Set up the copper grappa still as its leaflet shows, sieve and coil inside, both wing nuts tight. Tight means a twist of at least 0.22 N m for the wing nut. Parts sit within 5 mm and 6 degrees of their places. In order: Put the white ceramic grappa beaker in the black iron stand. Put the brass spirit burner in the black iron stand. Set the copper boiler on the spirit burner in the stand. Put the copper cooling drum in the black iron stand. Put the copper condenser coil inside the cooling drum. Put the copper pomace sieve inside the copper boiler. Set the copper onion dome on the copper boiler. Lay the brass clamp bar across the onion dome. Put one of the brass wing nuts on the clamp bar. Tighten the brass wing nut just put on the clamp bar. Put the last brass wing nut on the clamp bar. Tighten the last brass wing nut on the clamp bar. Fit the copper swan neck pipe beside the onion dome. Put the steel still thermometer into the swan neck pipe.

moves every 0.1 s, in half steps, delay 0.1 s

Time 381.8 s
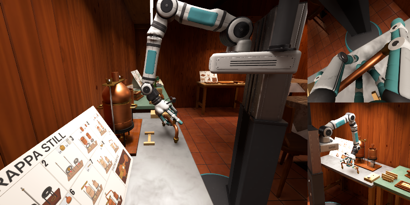C515 R528583442559581495419558490014t500486645i605466636m508513647r492513646l395466636e518434443

hold
hold
hold
hold
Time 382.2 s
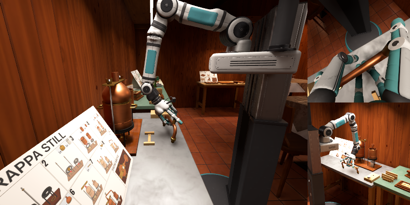C515 R527583442559581495419558490014t500486645i605466636m508513647r492512646l395466636e518435443

hold
hold
hold
R499502501i501499499m500498499l499500499
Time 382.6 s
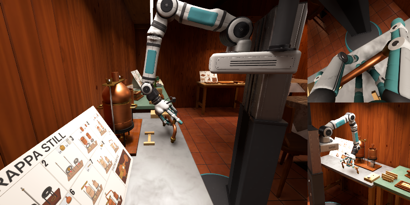C515 R527583442559581495419558490013t500486645i605466636m508513647r492512646l395466636e518435443

R494506500502500504500t500498501i504498497m501500500r499501500l496499497
R493506499501498517500t500495501i507498494m503502500r497503500l493498494
R493502499501498531500i506498494m503503500
R494498500502498537500l496498496
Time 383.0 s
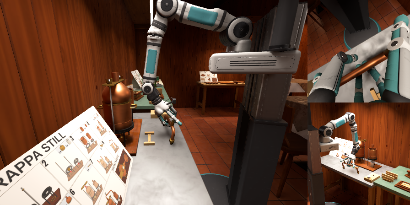C515 R525585442549587496413548490020t500482646i610464632m510515647r490514646l389464631e519431443

R496496499502498537500i502499498m502502500r499502501l498499498
R496496499503498538500m501501500
R494496500503498538500i504499497
R494496500503498538500i504499496m500499500
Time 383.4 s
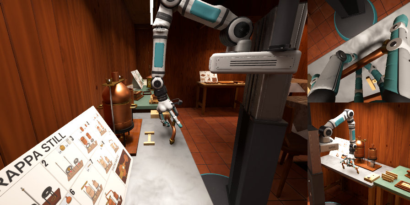C515 R523585442522597498403522489023t500481646i610464632m512516647r489516647l388463629e523423442

R494496500503498538500
R496496499502498537500
R496494499502498534500
R497488500502500521500
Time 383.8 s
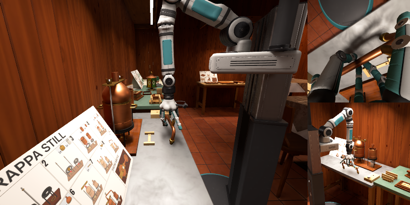C515 R521584441495600500401495488023t500481647i613463629m512516647r489516647l387463629e524420441

R500484500500500508500
R501486501
R503492503
hold
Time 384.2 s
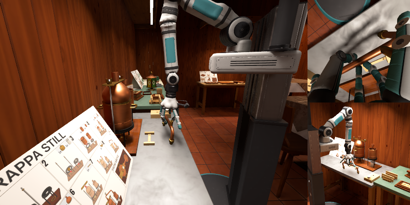C515 R520582442492600501401492488023t500481646i613463629m512516647r489516647l387463629e526418441

R503498500
hold
hold
R501498501
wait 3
Rt500503500m498497500r502497500
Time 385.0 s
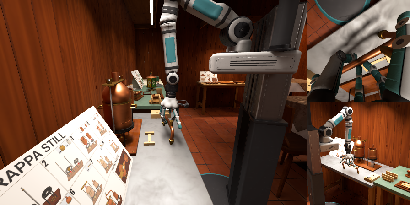C515 R520582441492600501401492488023t500481646i613463629m512516647r489516647l387463629e526417441

Rt500505500m497496500r503495500
Rm497496500
Rt500499500m500500499r503495500
Rt500507496i498501502m496494496r504494496l501500501
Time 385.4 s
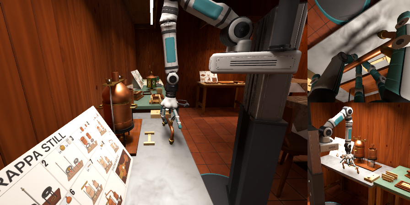C515 R520582441492600501401492488018t500482648i613463629m510514648r491513648l387463629e526417441

Rt500514492i495502505m493490493r507490493l506502505
Rt500520488i494502505m491486491r509487489
Ri494502505m492487492l506502505
Ri494502505r507487491l506502505
